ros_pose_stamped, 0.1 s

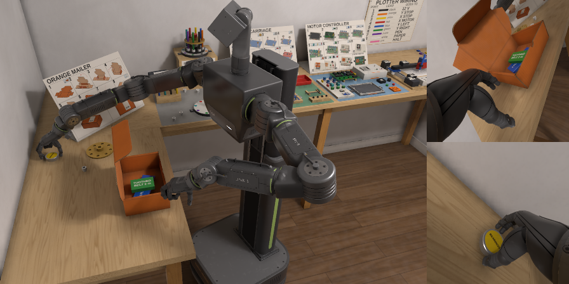R 704 -414 866, 7 -2 -100, 96 -27 7, 58, tips 12 4 105, 20 77 106, 5 73 105, -8 34 55, -18 32 50. L 404 177 957, 9 -10 -99, -66 74 -14, 68, tips 13 1 105, 20 -80 105, 5 -79 105, -9 -33 56, -18 -33 50. Base. Camera 743 947 1769, -43 -70 -57, -85 52 1
right_pose: {position: {x: 0.7037, y: -0.4141, z: 0.8658}, orientation: {x: 0.798, y: 0.602, z: 0.020, w: 0.028}}
right_gripper: {position: 0.0583}
right_thumb: {thumb_x: 0.0124, thumb_y: 0.0039, thumb_z: 0.1048}
right_index: {index_x: 0.0199, index_y: 0.0769, index_z: 0.1055}
right_middle: {middle_x: 0.0050, middle_y: 0.0727, middle_z: 0.1054}
right_ring: {ring_x: -0.0084, ring_y: 0.0342, ring_z: 0.0553}
right_little: {little_x: -0.0183, little_y: 0.0324, little_z: 0.0498}
left_pose: {position: {x: 0.4038, y: 0.1771, z: 0.9568}, orientation: {x: -0.356, y: 0.932, z: -0.065, w: 0.025}}
left_gripper: {position: 0.0681}
left_thumb: {thumb_x: 0.0128, thumb_y: 0.0012, thumb_z: 0.1046}
left_index: {index_x: 0.0202, index_y: -0.0797, index_z: 0.1054}
left_middle: {middle_x: 0.0053, middle_y: -0.0794, middle_z: 0.1054}
left_ring: {ring_x: -0.0086, ring_y: -0.0333, ring_z: 0.0558}
left_little: {little_x: -0.0177, little_y: -0.0325, little_z: 0.0498}
base: {forward: 0.0000, left: 0.0000, turn_left: 0.000}

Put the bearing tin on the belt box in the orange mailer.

right_gripper: {position: 0.0523}
right_thumb: {thumb_x: 0.0124, thumb_y: 0.0068, thumb_z: 0.1047}
right_index: {index_x: 0.0199, index_y: 0.0731, index_z: 0.1054}
right_middle: {middle_x: 0.0050, middle_y: 0.0677, middle_z: 0.1054}
right_ring: {ring_x: -0.0084, ring_y: 0.0342, ring_z: 0.0547}
right_little: {little_x: -0.0182, little_y: 0.0328, little_z: 0.0494}
left_pose: {position: {x: 0.4038, y: 0.1770, z: 0.9568}, orientation: {x: -0.356, y: 0.932, z: -0.065, w: 0.025}}
left_gripper: {position: 0.0687}
left_thumb: {thumb_x: 0.0126, thumb_y: 0.0013, thumb_z: 0.1046}
left_index: {index_x: 0.0201, index_y: -0.0794, index_z: 0.1053}
left_middle: {middle_x: 0.0052, middle_y: -0.0791, middle_z: 0.1054}
left_ring: {ring_x: -0.0086, ring_y: -0.0334, ring_z: 0.0558}
left_little: {little_x: -0.0174, little_y: -0.0324, little_z: 0.0497}
base: {forward: 0.0000, left: -0.0001, turn_left: 0.000}
